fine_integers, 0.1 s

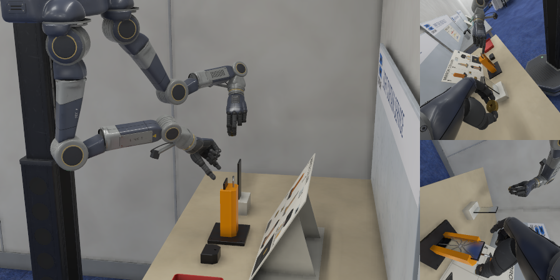R 426 71 224, 64 0 -77, 0 100 0, 54, tips 15 -1 124, 15 94 125, 6 43 74, -10 40 66, -22 40 59. L 421 439 254, 0 0 -100, -14 99 0, 21, tips 14 -27 124, 23 -63 125, 6 -64 125, -10 -43 56, -22 -42 51. Base. Camera 773 -1722 871, -19 94 -29, 98 19 -1
42568,7075,22386,-55,24465,22,5425,1542,-70,12431,1529,9368,12550,610,4342,7415,-988,4027,6584,-2181,3954,5916,42150,43880,25361,-2226,31327,-48,2125,1402,-2747,12413,2333,-6345,12471,559,-6400,12494,-1049,-4293,5591,-2212,-4216,5106,0,0,0

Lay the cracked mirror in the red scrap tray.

43308,7044,21529,-60,24465,23,4663,1542,530,12431,1529,8868,12550,611,4343,7425,-993,4018,6532,-2164,3956,5923,42144,43870,25385,-2225,31327,-54,626,1645,-4844,11728,2101,-5179,12104,560,-5423,12094,-1023,-4238,5588,-2147,-4130,5069,5,-1,-1
